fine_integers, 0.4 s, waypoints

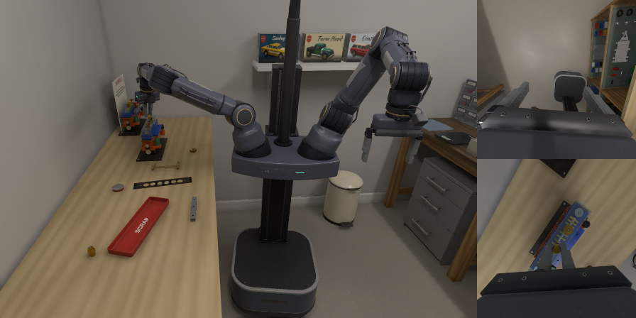R -138 -681 203, -14 -16 -98, -76 65 0, 16. L 495 237 321, 0 0 -100, 0 -100 0, 110. Base. Camera 1243 -130 697, -88 -6 -47, -7 100 1
-13760,-68072,20285,12401,-26753,1281,1647,49457,23675,32118,-31408,-1,22,11000,0,0,0

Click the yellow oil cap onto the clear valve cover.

-13789,-68076,18831,12348,-26788,1354,911,49489,23678,32104,-31419,5,-2,11000,42,3,-1
